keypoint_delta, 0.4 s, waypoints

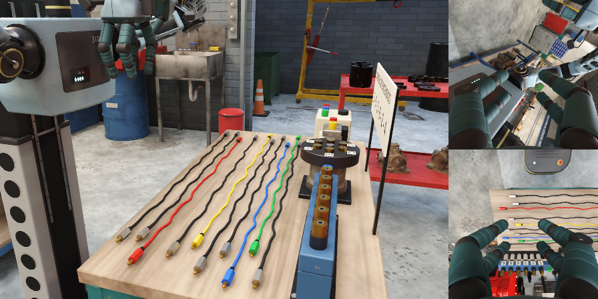R -169 86 670, 0 100 0, 30 0 95, 40, tips 19 -28 131, 19 28 131, -19 28 131, -19 -28 131. L -212 3 917, -55 39 -74, 19 -80 -56, 40, tips 19 29 131, 19 -28 131, -19 -28 131, -19 28 131. Base. Camera 417, 0 34 94, 100 0 0

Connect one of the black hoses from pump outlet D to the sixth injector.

R500500500499500496501500504t500500500i500500500m500500500r500500500 L573518518679378485601327403t500500500i500500500m500500500r500500500 B500500500
